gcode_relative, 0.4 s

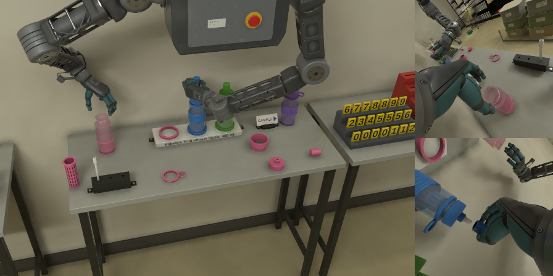R 320 10 266, 96 -28 1, 28 96 0, 25, tips 15 27 124, 24 66 125, 6 66 125, -10 42 56. L 299 398 203, 0 0 -100, 48 88 0, 74, tips 15 -2 125, 24 -91 125, 6 -91 126, -10 -40 66. Base. Camera -1210 346 1213, 76 -19 -62, -23 -97 1

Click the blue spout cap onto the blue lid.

T1 G91 G1 X1.1 Y-1.5 Z-18.3 A-0.4 B2.5 C0.5 S8.6
T1 M100 (thumb) 2.1 18.3 -8.3
T1 M100 (index) -1.3 -8.5 -3.3
T1 M100 (middle) -0.1 -8.9 -5.1
